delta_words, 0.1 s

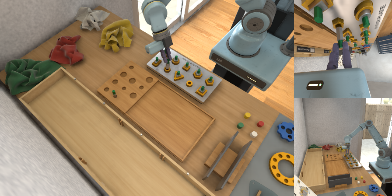R 69 643 560, 30 84 -45, 84 -1 55, 10. Base. Camera 737, -3 87 50, 100 3 0

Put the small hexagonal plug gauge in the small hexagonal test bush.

R down 5 tipaway 0 close 10 B500500500
